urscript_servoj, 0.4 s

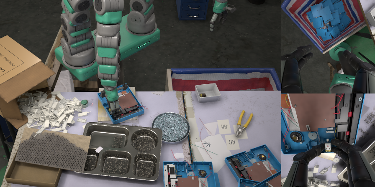R joints 9 6 -8 37 47 7 -35, 394 -273 793, 0 0 -100, 97 -24 0, 14, tips 0 -16 145, 12 15 146, -12 15 147. L joints 25 3 4 28 -8 20 78, 430 410 982, 1 0 -100, 17 -99 0, 80, tips 0 49 146, 12 -48 147, -12 -48 146. Camera 1294 -881 2013, -52 46 -72, 66 75 0
servoj([0.1591, 0.1019, -0.1478, 0.6384, 0.8152, 0.1291, -0.6040]) # right
rq_move(227) # right
set_thumb([0.000, -0.016, 0.145]) # right
set_index([0.012, 0.015, 0.146]) # right
set_middle([-0.012, 0.015, 0.147]) # right
servoj([0.4391, 0.0453, 0.0615, 0.4897, -0.1348, 0.3486, 1.3547]) # left
rq_move(94) # left
set_thumb([0.000, 0.049, 0.146]) # left
set_index([0.012, -0.048, 0.147]) # left
set_middle([-0.012, -0.048, 0.146]) # left

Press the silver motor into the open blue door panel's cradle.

servoj([0.1591, 0.1034, -0.1436, 0.6391, 0.8140, 0.1253, -0.6059]) # right
rq_move(255) # right
set_thumb([0.000, -0.005, 0.141]) # right
set_index([0.012, 0.007, 0.143]) # right
set_middle([-0.012, 0.007, 0.143]) # right
set_thumb([0.000, 0.048, 0.145]) # left
